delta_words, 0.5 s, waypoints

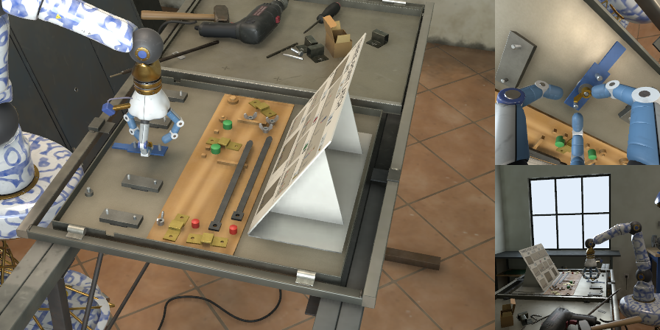R -203 1092 1503, -1 100 0, 16 1 99, 48, tips 0 -32 132, 29 14 133, -27 16 132. Base. Camera 2024, 1 61 80, 100 -1 0

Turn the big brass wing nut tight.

R left 28 down 1 away 15 tipaway 0 close 1t500500501i498501500m500500500 B500500500
